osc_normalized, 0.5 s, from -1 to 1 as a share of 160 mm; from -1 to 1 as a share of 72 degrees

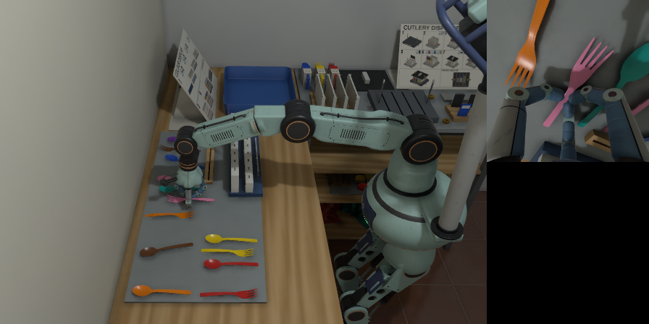R 695 -14 859, 1 5 -100, 1 -100 -5, 6, tips 0 -14 132, 7 6 130, -7 6 130. Base. Camera 530 1086 1973, -1 -76 -65, -100 0 2

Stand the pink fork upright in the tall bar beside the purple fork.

[-0.001, 0.000, 0.130, 0.000, 0.000, 0.000, 1.00, 0.000, 0.000, 0.000, 0.000, 0.000, 0.000, 0.000, 0.000, 0.000, 0.000, 0.000, 0.000]
